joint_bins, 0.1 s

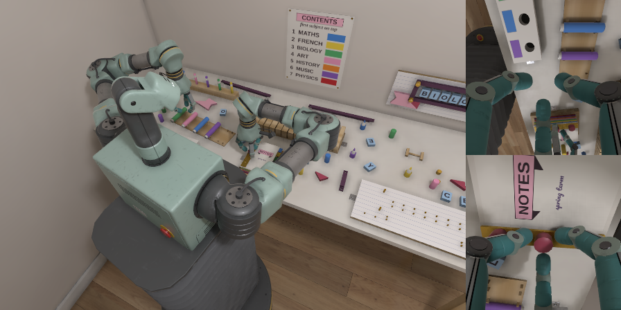R joints 82 9 -95 102 -132 103 78, 418 33 73, 0 0 -100, -96 28 0, 29, tips 0 -22 147, 20 12 147, -19 11 147. L joints 83 64 -68 129 -130 131 49, 369 303 215, 0 -1 -100, 85 52 0, 29, tips 0 23 147, 19 -11 147, -20 -11 147. Torso joints 368. Base. Camera -193 -453 996, 46 44 -77, 59 -80 -10

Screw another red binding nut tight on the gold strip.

132 127 122 128 134 120 91 52 128 128 128 128 128 128 128 128 128 128 128 128 128 128 128 128 53 128 128 128 128 128 128 128 128 128 128 128 128 128
